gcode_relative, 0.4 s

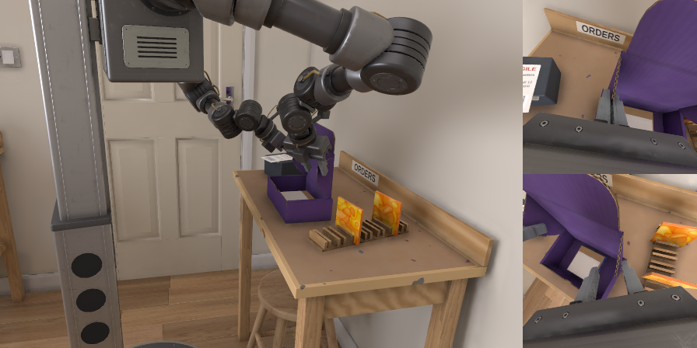R 470 -71 957, 53 30 -79, 50 -87 1, 40. L 513 125 939, 77 -9 -64, -12 -99 0, 2. Base. Camera -64 -917 1260, 38 87 -31, 92 -39 4

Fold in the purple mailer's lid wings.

T1 G91 G1 X-18.4 Y4.8 Z-6.8 A0.3 B0.0 C16.0 S49.4
T2 G91 G1 X-10.3 Y1.8 Z-8.4 A-1.7 B-9.2 C0.3 S3.1
